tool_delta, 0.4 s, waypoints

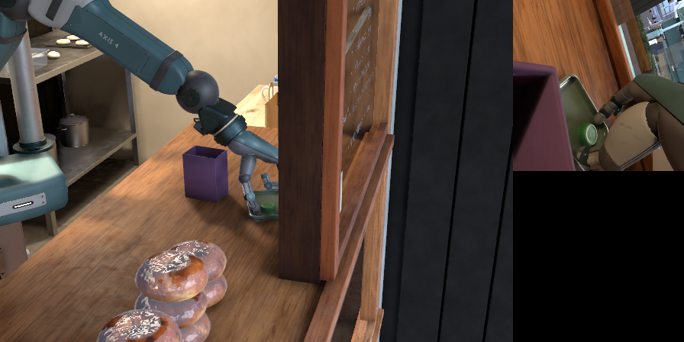R 13 524 1087, 6 95 -32, 98 0 18, 22, tips 15 22 124, 15 73 125, 7 44 70. Camera 544, -1 39 92, 100 2 0

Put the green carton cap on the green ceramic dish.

R500500500500500500495t501504499i501496499m500499504
